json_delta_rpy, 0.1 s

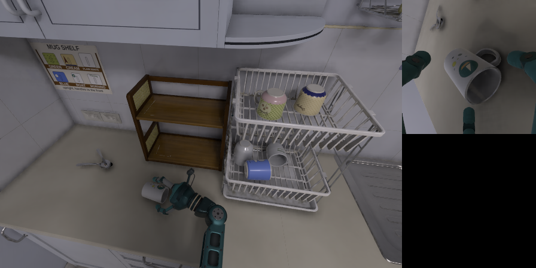R 520 139 65, 50 73 -47, -24 -41 -88, 109, tips 0 -63 153, 54 31 153, -54 31 152. Base. Head -1 41. Camera 114 -2 725, 75 -2 -66, -2 -100 0

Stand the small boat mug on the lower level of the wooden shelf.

{"arm": {"position": {"x": 5.7, "y": 7.4, "z": -4.8}}}
